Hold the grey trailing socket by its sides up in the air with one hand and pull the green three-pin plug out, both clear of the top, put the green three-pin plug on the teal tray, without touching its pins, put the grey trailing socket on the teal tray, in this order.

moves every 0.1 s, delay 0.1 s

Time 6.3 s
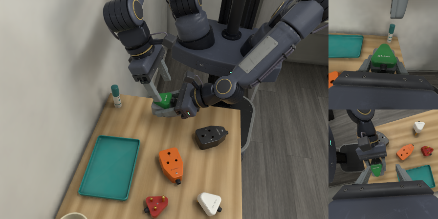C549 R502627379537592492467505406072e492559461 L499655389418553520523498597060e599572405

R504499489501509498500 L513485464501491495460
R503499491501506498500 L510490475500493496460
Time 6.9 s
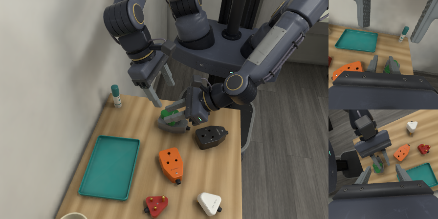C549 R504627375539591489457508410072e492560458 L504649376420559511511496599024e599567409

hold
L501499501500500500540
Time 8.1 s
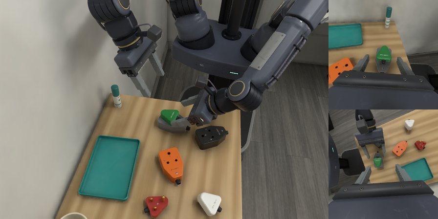C549 R496620378539591489457507410072e491559461 L514657383432567529539500592082e599568408

L501500501500501500500
hold
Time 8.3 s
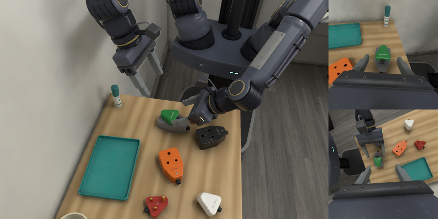C549 R495619378539591489457508410072e490559461 L514657384432567530540500592082e599568408

hold
hold
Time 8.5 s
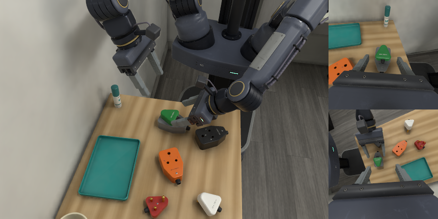C549 R495619378539591489457508410072e490559461 L514657383432567530540500591082e599568408

L501499501
R501499502
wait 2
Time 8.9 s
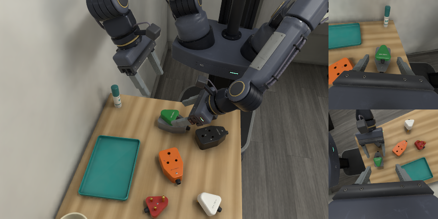C549 R496619378539591489457508410072e490559461 L514657383432567530540500591082e599568408

hold
L496507503
L490515505
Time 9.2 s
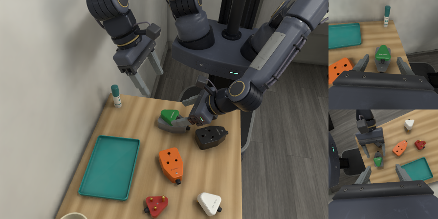C549 R496619378539591489457508410072e490559461 L514657383432567530540500591082e599568408

L486523507
L485525508
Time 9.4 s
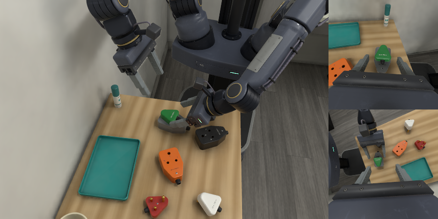C549 R496619378539591489457508410072e490559461 L512660384432567530540500591082e597570407

L486524508500499500500
L488519507500499500492
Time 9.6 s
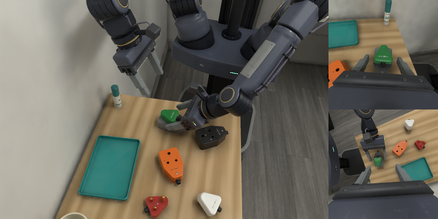C549 R496619378539591489457508410072e490559461 L509665386432567530541500591082e594573405

L491514505
L494510503
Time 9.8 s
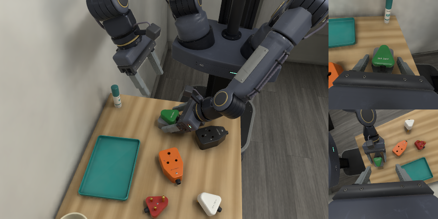C549 R496619378539591489457508410072e490559461 L506670387432567530540499592082e592576404

L497505502
hold
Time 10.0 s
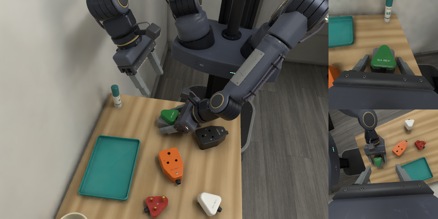C549 R496619378539591489457508410072e490559461 L505672388432567530540499592082e590578403

hold
L501499501500500500460
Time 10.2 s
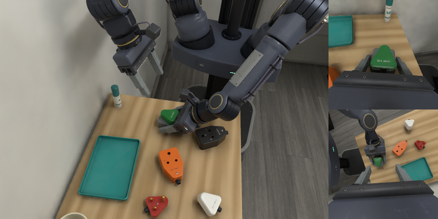C549 R496619378539591489457508410072e490559461 L504673388432567530540500592074e590578403

L501499501500500500460
L501499501500500500460
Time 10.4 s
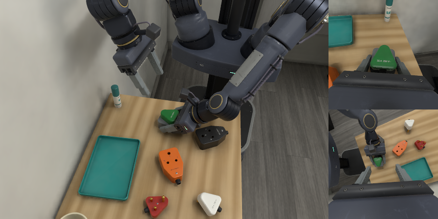C549 R496619378539591489457508410072e490559461 L504673388432567530540499592060e590578403

L501499500499500500490
L500499501499500500490
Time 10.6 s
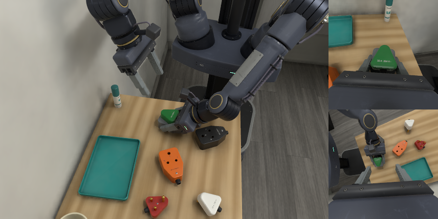C549 R496619378539591489457508410072e490559461 L504673388432567530540499592060e590578403

L495498503500500500490
L489498506
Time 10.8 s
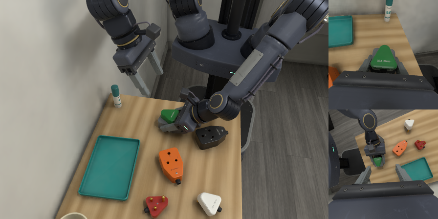C549 R496619378539591489457508410072e490559461 L504673388432567530540500592060e590578403

R501499501 L483498508
L481498509
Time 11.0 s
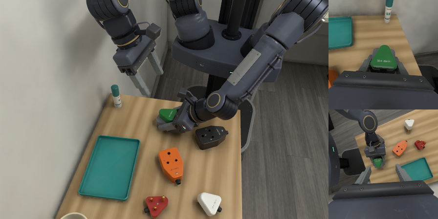C549 R496619378539591489457508410072e490559461 L503673389432567530540500592060e589579404

L484499508
L489500506500499501510
